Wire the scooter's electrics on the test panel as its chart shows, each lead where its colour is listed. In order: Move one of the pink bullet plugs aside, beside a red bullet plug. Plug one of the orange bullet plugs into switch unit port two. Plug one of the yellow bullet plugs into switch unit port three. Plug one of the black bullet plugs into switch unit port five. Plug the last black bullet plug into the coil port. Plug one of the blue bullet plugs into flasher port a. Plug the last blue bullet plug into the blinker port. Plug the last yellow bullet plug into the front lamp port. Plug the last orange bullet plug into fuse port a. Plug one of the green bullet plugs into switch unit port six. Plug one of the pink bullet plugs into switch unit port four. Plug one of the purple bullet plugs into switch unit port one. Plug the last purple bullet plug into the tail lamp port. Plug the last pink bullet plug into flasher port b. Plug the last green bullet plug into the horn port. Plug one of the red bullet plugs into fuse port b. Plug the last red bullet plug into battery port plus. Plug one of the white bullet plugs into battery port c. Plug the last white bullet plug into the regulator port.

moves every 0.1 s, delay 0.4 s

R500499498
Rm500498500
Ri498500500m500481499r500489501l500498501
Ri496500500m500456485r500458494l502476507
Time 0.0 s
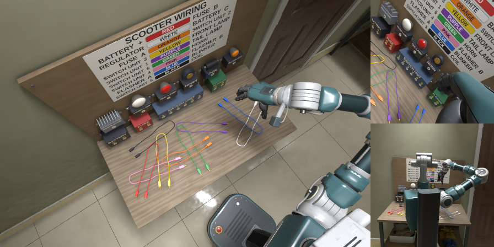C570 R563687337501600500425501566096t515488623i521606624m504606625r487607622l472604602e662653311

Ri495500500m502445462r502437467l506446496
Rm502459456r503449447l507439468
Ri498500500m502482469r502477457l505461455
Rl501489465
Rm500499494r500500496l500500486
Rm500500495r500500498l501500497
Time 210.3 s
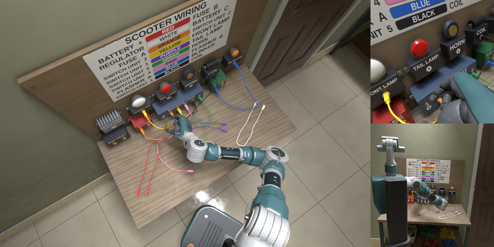C570 R482740338428567517523501597022t516521624i515572626m506543574r490540566l479539560e592722297

R509504509496489492500e506439520
R512501514497490493500e504438516
R514498520501487494500e503439511
R512494525507483496500e502447507
R507494522511479499500e500460503
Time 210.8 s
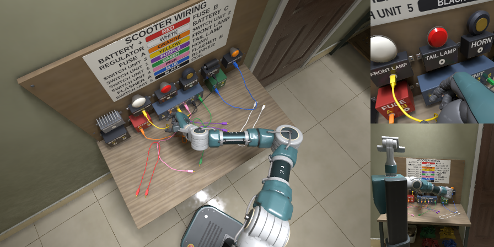C570 R484744341436576497501505600022t516521624i515572626m506543574r490540566l479539560e596696309

R500494514513476503500
R494493503512474508500
R490495490510473510500
R488496479507471511500
R490499470505470510500
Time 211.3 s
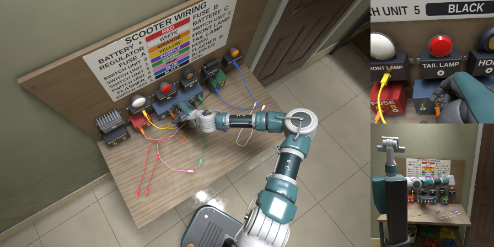C570 R488742351440579487468491594022t516521624i515572626m506543574r490540566l479539560e597672312

R495503465504469508500
R501506461503468505500e498516500
R507509459502466503500e495511502
R513511459501466501500e491506505
R521514459500465498500e489503506
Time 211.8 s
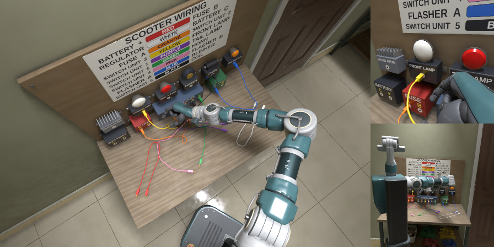C570 R483741340440572466432475569022t516521624i515572626m506543574r490540566l479539560e597677312

R530516458500462495500e488502506
R538517460499461493500e487502506
R543516468498464491500e488503505
R546513477497467489500e486502506
R550510483497468486500e487502505
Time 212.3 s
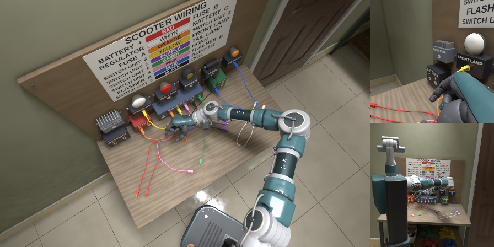C570 R495749317474573437404477513022t516521624i515572626m506543574r490540566l479539560e593680313

R552505490497469484500e487500505
R554500497497471482500e487498505
R554495504497473481500e487496505
R554489509497475480500e486495506
R551485513497476480500e487494505
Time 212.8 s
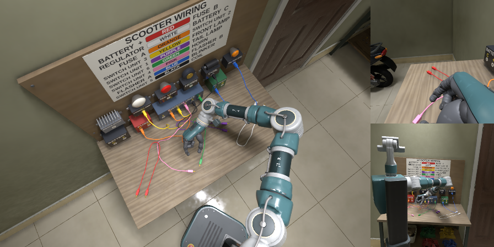C570 R522754309527569433408497460022t516521624i515572626m506543574r490540566l479539560e588680315

R546481516498476482500e485493506
R539482519499475488500e486493505
R530485520499472495500e483492506
R519490519498471502500e483492505
R509494517497472507500e484493504
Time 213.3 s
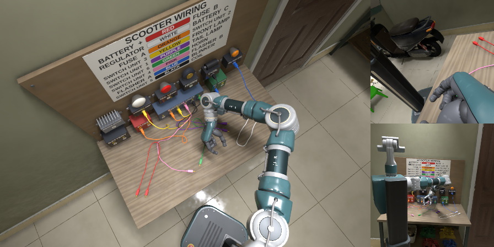C570 R549746316572550452436520426022t516521624i515572626m506543574r490540566l479539560e583677317

R504498515497475510500e487493504
R502500513497477510500
R500500512496479509500
R499499511496480508500
R499498510496482507500
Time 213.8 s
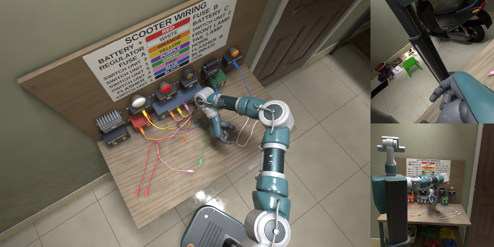C570 R557743327583555486475514404022t516521624i515572626m506543574r490540566l479539560e577673319

R499498509496484506500
R499498508496486505500
R498497508497488504500
R498497506497489503500
R499498505497491503500
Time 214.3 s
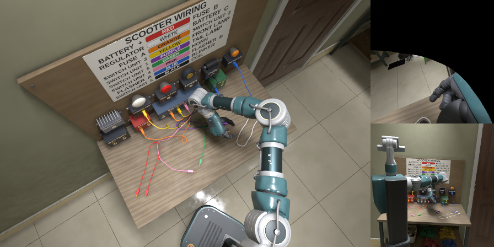C570 R557743334576565507505505400022t516521624i515572626m506543574r490540566l479539560e574672319

R500498504498492502500
R500498503499494501500
R500498501499496501500
R500499500
hold
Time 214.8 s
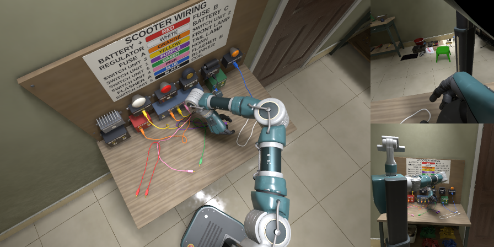C570 R556742338571569516521501402022t516521624i515572626m506543574r490540566l479539560e573671320

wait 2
R498506502500497500500
R495515506500494500500e481502502
R491529510500490500500e469504504
R489538512500488500500e465512502
R488544513501490500500e462521501
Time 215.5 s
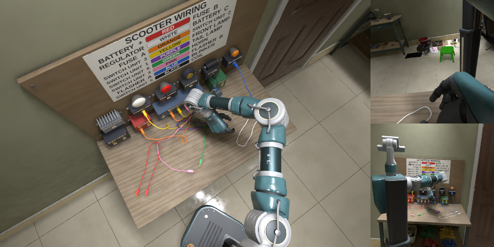C570 R555743339570570518525500403022t516521624i515572626m506543574r490540566l479539560e572671320

R490544511501494501500e464524499
R494537507500497501500e472523497
R498528502e483522497
R500515499
hold
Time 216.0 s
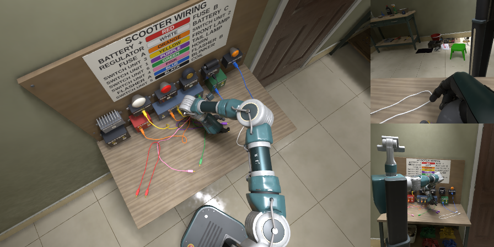C570 R550760346567569528540500408022t516521624i515572626m506543574r490540566l479539560e555678320

hold
hold
R506510496501509500500t500503500i500497500
R511521493501517501500i500495499
R511523493500515500500t500511498i501489498m500500498r500500498l500501498
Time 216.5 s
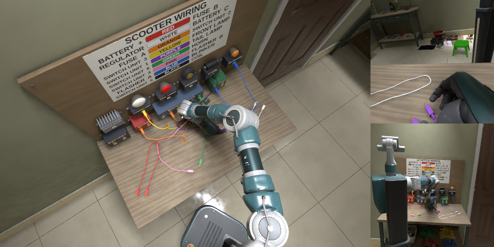C570 R549769348566569529541500409022t516521624i515572626m506543574r490540566l479539560e551683320

R507516495500508500500t500502500i500497500m500501500r499500500l500501500
R503511497500503500500t499499500i499503500m500500501r500500501
R501507498i499505501m500500501l500500501
R500503498500501501500
hold
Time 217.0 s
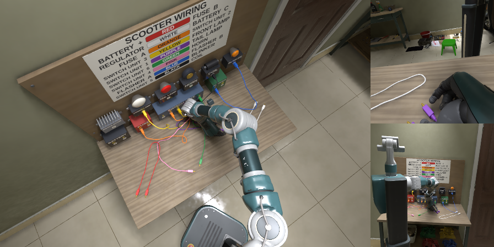C570 R553777345570569518525500403011t516527624i516565624m506543573r490540565l479539559e550690318

Rt499499500
Ri500502500
Rt499502500i500498500
R501500499500499500500t499504500i499496500
hold
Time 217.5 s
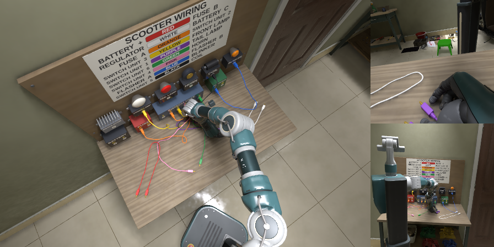C570 R553779345570570516522500403016t516524624i515569625m506543574r490540566l478539560e549692318

R501501499t499504500i500495500
Rt499504500i500494500
Ri501494500
Rt499504500i500493500
Rt499504500i500492499
Rt499504500i500492499
Rt499505500i501491499
